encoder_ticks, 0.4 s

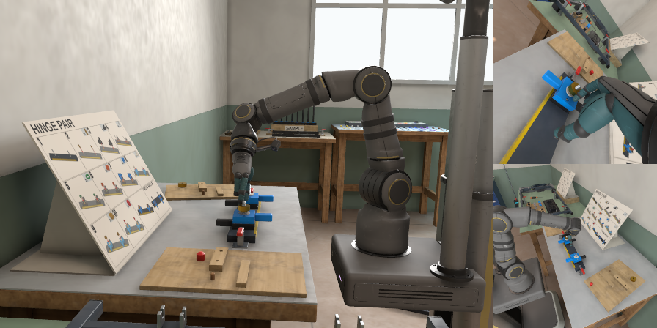R joints -26 5 -28 109 43 70 -102, 413 103 63, 0 0 -100, 11 99 0, 38, tips 12 3 105, 13 71 106, 5 36 62. Torso joints 402. Base. Camera 335 1143 327, 7 -98 -17, -100 -7 2
1748,2105,1726,3285,2534,2841,888,38,12,3,105,13,71,106,5,36,62,402,0,0,2048

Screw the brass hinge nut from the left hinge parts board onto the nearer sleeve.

1756,2179,1752,3199,2515,2981,745,41,13,3,104,14,78,105,5,36,62,402,0,0,2048
